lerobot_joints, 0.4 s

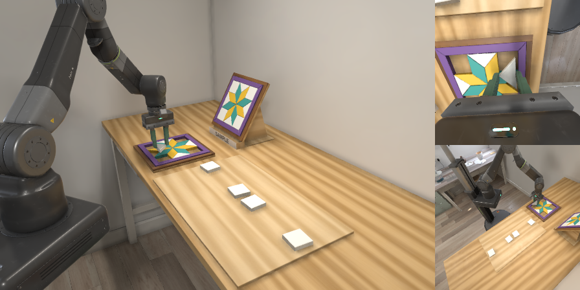R joints -6 53 80 -1 47 -48, 606 -6 76, -1 -1 -100, -81 58 0, 37. Torso joints 502. Base. Camera -387 -709 584, 83 39 -40, 41 -91 -4
{"j1.pos": -6.3, "j2.pos": 52.8, "j3.pos": 80.2, "j4.pos": -0.6, "j5.pos": 47.3, "j6.pos": -47.7, "grip.pos": 34, "t1.pos": 502.0, "forward.pos": 0.0, "left.pos": 0.0, "turn_left.pos": 0.0}

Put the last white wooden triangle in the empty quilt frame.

{"j1.pos": -10.6, "j2.pos": 56.5, "j3.pos": 75.8, "j4.pos": 0.1, "j5.pos": 47.9, "j6.pos": -42.9, "grip.pos": 25, "t1.pos": 502.0, "forward.pos": -0.1, "left.pos": 0.0, "turn_left.pos": 0.0}
